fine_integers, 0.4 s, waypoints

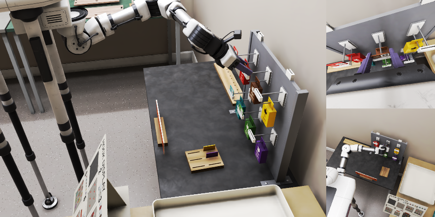R 819 -361 1116, 76 -10 -64, -14 -99 -1, 49. Base. Camera 289 -1301 1769, 17 76 -62, 97 -26 -5
81929,-36142,111619,27910,-2043,13115,4893,0,0,0

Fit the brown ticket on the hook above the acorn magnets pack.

81851,-36147,111623,27932,-2021,13030,6393,-7,-1,0
